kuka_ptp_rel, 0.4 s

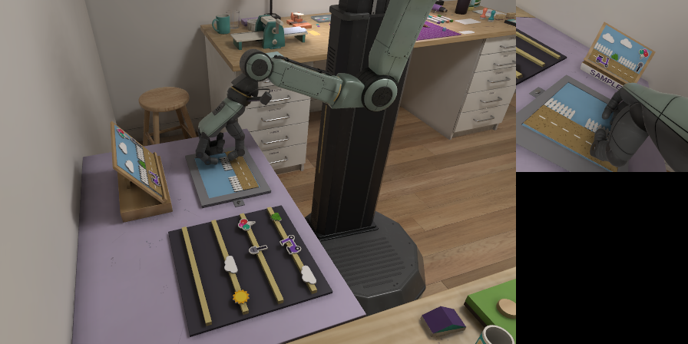R joints 94 7 106 11 -79 -2, 116 -520 8, 16 7 -99, 6 -100 -6, 13, tips 22 34 128, 23 79 131, 8 52 89, -14 48 79. Torso joints 655. Base. Camera 940 -638 577, -78 20 -59, 25 97 -1

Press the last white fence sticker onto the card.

PTP_REL {A1 -4.03, A2 -4.08, A3 1.68, A4 -8.26, A5 13.28, A6 -0.42}
GRIP(12.6)
